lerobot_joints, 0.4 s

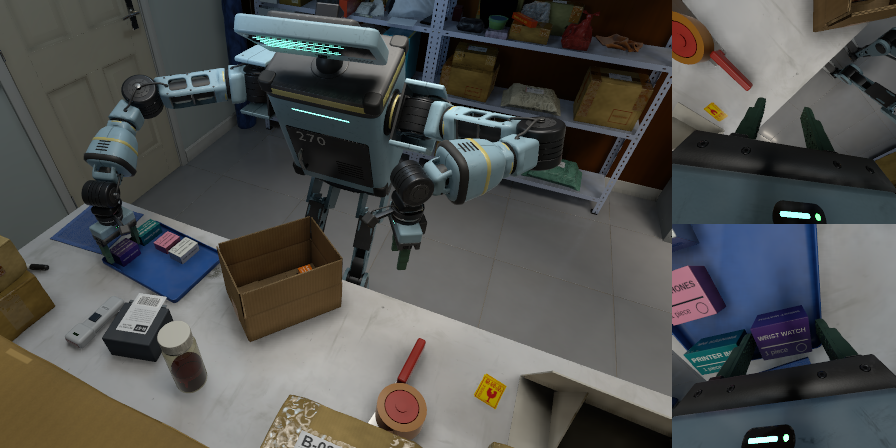R joints 116 55 -124 74 -81 59 -67, 536 -470 799, 2 -2 -100, 99 -11 2, 84. L joints 148 64 -121 119 -77 84 -10, 422 324 1012, 0 0 -100, -87 -49 0, 50. Torso joints 432. Base. Camera 1121 451 1729, -69 -28 -67, -40 92 2
{"right_j1.pos": 115.9, "right_j2.pos": 55.1, "right_j3.pos": -123.7, "right_j4.pos": 74.2, "right_j5.pos": -80.5, "right_j6.pos": 59.2, "right_j7.pos": -67.4, "right_grip.pos": 76, "left_j1.pos": 147.9, "left_j2.pos": 64.3, "left_j3.pos": -121.0, "left_j4.pos": 119.1, "left_j5.pos": -77.4, "left_j6.pos": 83.6, "left_j7.pos": -10.5, "left_grip.pos": 46, "t1.pos": 432.2, "forward.pos": 0.0, "left.pos": 0.0, "turn_left.pos": 0.0}

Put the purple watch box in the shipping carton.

{"right_j1.pos": 116.0, "right_j2.pos": 55.3, "right_j3.pos": -123.8, "right_j4.pos": 74.5, "right_j5.pos": -80.7, "right_j6.pos": 59.2, "right_j7.pos": -67.2, "right_grip.pos": 71, "left_j1.pos": 147.9, "left_j2.pos": 64.3, "left_j3.pos": -121.0, "left_j4.pos": 119.1, "left_j5.pos": -77.4, "left_j6.pos": 83.5, "left_j7.pos": -10.5, "left_grip.pos": 46, "t1.pos": 432.2, "forward.pos": -0.1, "left.pos": 0.2, "turn_left.pos": 0.0}
